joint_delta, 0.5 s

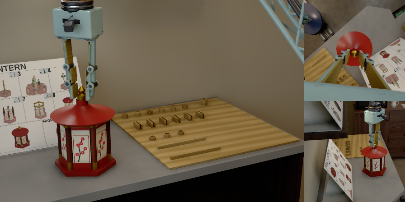R joints -30 35 78 0 66 -105, 781 424 241, 1 0 -100, 72 70 0, 38. Torso joints 13. Camera -580 852 675, 86 -41 -31, -44 -90 0

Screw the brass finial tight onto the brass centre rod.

R501500500501500503462
